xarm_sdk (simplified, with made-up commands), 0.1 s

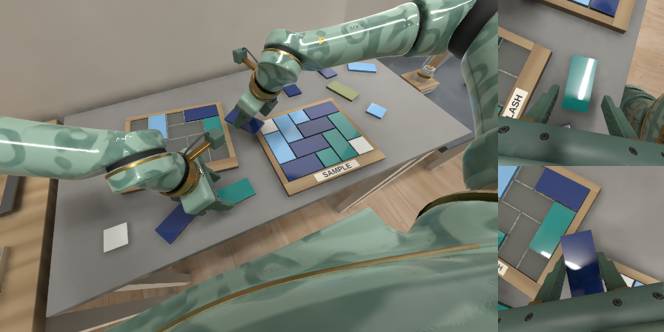R 507 -162 67, 34 25 -91, 57 -82 0, 49. L 326 -35 58, 3 -42 -91, -100 -8 0, 66. Base. Head -23 59. Camera 147 -27 452, 47 -20 -86, -39 -92 0
right.set_servo_cartesian([506.7, -161.8, 66.8, -179.7, -25.0, 34.9])
right.set_gripper_position(382)
left.set_servo_cartesian([326.3, -34.9, 57.5, 180.0, -24.8, -85.6])
left.set_gripper_position(511)
base.move(0.0, 0.0, 0.0)
head.move(-22.8, 59.3)

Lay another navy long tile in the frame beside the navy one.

right.set_servo_cartesian([533.2, -104.1, 67.6, -179.4, -25.5, 51.6])
right.set_gripper_position(351)
left.set_servo_cartesian([326.9, -34.2, 57.8, 180.0, -24.9, -85.5])
base.move(-0.1, -0.1, 0.0)
